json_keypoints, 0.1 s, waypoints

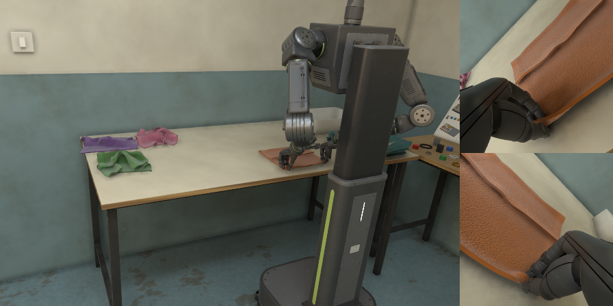R 212 -115 14, 6 0 -100, 100 0 6, 0, tips 12 30 106, 17 43 106, 4 43 105, -10 38 102, -23 39 92. L 197 94 14, 5 0 -100, -100 0 -5, 7, tips 12 -32 106, 18 -53 105, 4 -52 106, -10 -44 102, -23 -45 92. Base. Camera -1069 1045 658, 83 -43 -36, -44 -90 6
{"right": {"points": [205.0, -115.7, 133.8, 201.9, -115.5, 13.4, 222.4, -115.5, 14.6], "thumb": [12.4, 29.9, 105.6], "index": [16.6, 43.4, 105.8], "middle": [4.1, 42.6, 104.8], "ring": [-10.4, 38.4, 101.7], "little": [-23.4, 39.5, 91.9]}, "left": {"points": [190.9, 93.9, 133.6, 183.7, 93.9, 13.1, 210.9, 94.0, 14.5], "thumb": [12.3, -32.4, 105.9], "index": [17.7, -53.0, 105.3], "middle": [3.6, -51.6, 105.6], "ring": [-10.3, -43.7, 101.6], "little": [-23.1, -44.5, 92.0]}, "base": [0.0, 0.0, 0.000]}

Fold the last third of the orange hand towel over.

{"right": {"points": [204.2, -115.8, 131.3, 202.5, -115.7, 10.9, 222.5, -115.7, 12.3], "thumb": [15.2, 56.8, 93.8], "index": [16.2, 28.2, 99.5], "middle": [4.1, 36.8, 102.4], "ring": [-10.4, 38.8, 101.7], "little": [-23.2, 40.2, 91.9]}, "left": {"points": [192.3, 95.2, 130.2, 188.7, 95.5, 9.8, 208.7, 95.6, 10.9], "thumb": [15.0, -57.2, 94.7], "index": [16.7, -41.3, 101.5], "middle": [3.7, -43.5, 102.5], "ring": [-10.3, -44.9, 101.8], "little": [-23.3, -46.7, 92.0]}, "base": [0.0, 0.6, 0.000]}
